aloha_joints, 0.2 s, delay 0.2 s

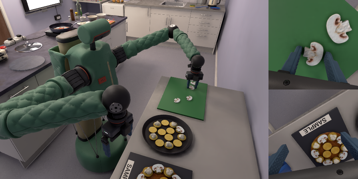R joints 136 71 -113 107 -70 105 -139, 643 -491 224, 0 0 -100, 8 100 0, 110. L joints 117 60 -114 114 102 -84 -7, 694 330 22, 0 0 -100, 85 53 0, 47. Torso joints 485. Camera 921 -825 775, -44 69 -58, 84 54 1
[2.047, 1.049, -1.996, 1.998, 1.772, -1.465, -0.124, 0.43, 2.370, 1.240, -1.975, 1.872, -1.229, 1.835, -2.431, 1.00, 0.485]

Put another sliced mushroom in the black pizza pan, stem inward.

[2.046, 1.049, -1.996, 1.998, 1.772, -1.466, -0.124, 0.30, 2.370, 1.239, -1.975, 1.872, -1.229, 1.835, -2.431, 1.00, 0.484]
